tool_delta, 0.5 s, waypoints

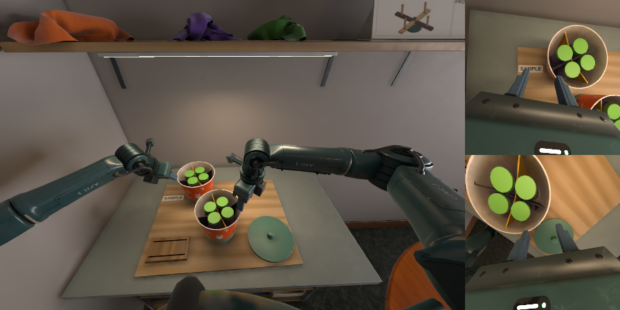R 43 437 337, -8 99 9, 55 -3 84, 53. L -256 435 447, 7 85 52, 99 0 -13, 52. Base. Camera 627, 0 59 80, 100 0 0

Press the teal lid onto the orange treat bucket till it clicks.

R399516518493518535500 L500500500 B500500500
